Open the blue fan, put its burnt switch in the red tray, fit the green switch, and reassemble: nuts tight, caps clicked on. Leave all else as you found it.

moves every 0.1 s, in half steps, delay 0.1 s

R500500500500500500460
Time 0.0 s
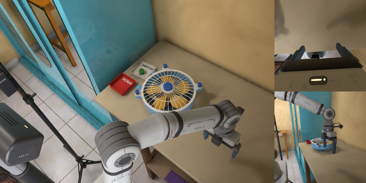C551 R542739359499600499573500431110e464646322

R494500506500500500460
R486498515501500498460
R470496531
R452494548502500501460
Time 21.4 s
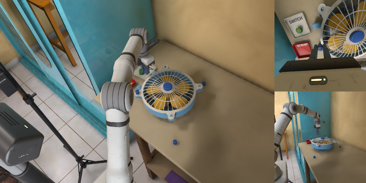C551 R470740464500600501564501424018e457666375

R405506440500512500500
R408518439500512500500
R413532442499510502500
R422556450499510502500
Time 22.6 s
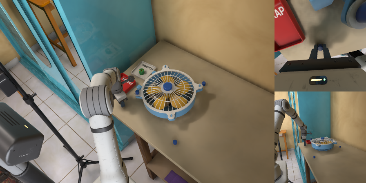C551 R436774443500600500553500415018e442660368

hold
hold
R500500500500500500515
hold
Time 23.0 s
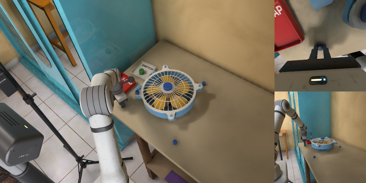C551 R436775443500600500553500415018e442660369

hold
hold
R500494500
R500482500
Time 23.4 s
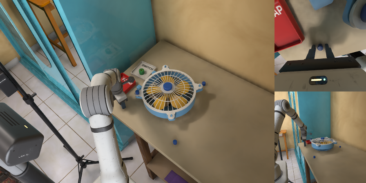C551 R436775443500600500553500415033e442660369

R502458501
R503430499
R510410499
R520400498
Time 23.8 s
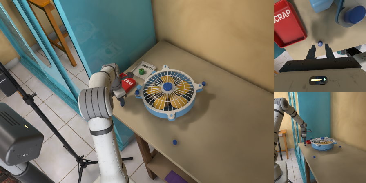C551 R436764443500600500553500415033e442658365

R538402500
R558412500
R574432498
R583456499
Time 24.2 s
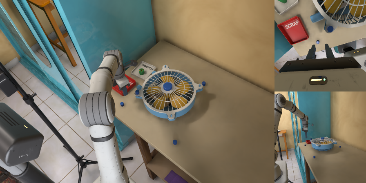C551 R446745443499600500553500415033e445653356

R574476498
R554492500
R531498500
hold
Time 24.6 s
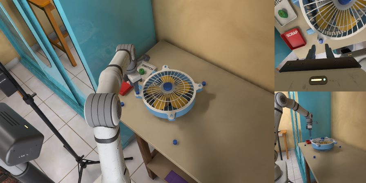C551 R459740443499600500553500415033e450653354

hold
hold
hold
R500514500500500500497
R500530500
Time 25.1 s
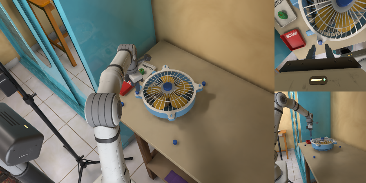C551 R460740442500600500553500415033e450653354

R502540501
R501542498
R500538500
R500530500
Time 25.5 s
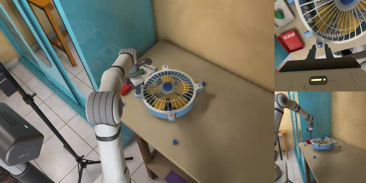C551 R460748442500600500553500415030e451654357

R500516500
hold
hold
R500502500500500500470
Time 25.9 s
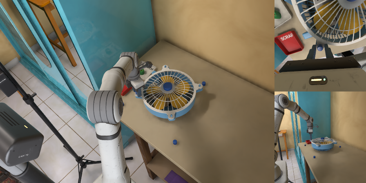C551 R460751442500600500553500415030e451654358

hold
hold
hold
hold
hold
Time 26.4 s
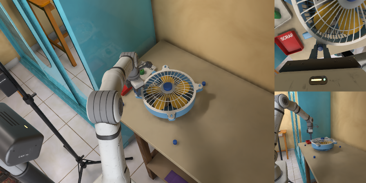C551 R460751442500600500553500415017e451654358

hold
R500500500500500496500
R500498500501500491500
R500496500501500487500
R500492500501500487500
